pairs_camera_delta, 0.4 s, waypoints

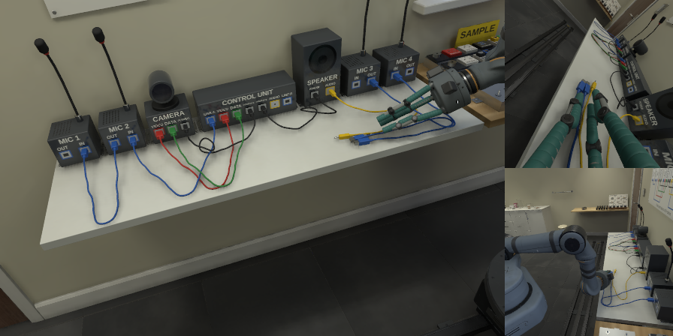R 350 -119 1014, -84 43 34, -55 -64 -54, 22. Base. Camera 1389, -11 -77 -63

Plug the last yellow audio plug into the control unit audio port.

position x=-49 y=-5 z=+12 rotation rx=-0.8 ry=-6.2 rz=-4.9 grip=+6
